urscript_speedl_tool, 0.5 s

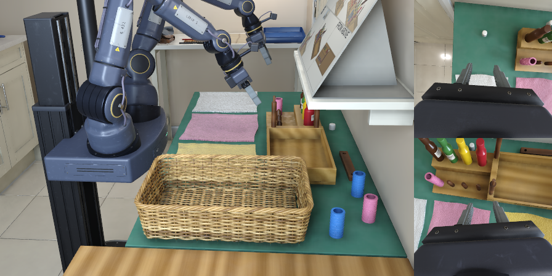R 138 469 1432, 53 85 7, 12 0 -99, 46. L 227 437 1817, 42 91 -5, -12 0 -99, 49. Base. Camera 611, -1 39 92, 100 4 0

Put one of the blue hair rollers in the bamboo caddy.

speedl(in_tool([-0.022, 0.231, -0.033, -0.10, 0.06, 0.14]), a=5) # right
rq_move(149) # right
speedl(in_tool([0.000, 0.000, 0.000, 0.00, 0.00, 0.00]), a=5) # left
rq_move(141) # left
set_base([0.000, 0.000, 0.000])
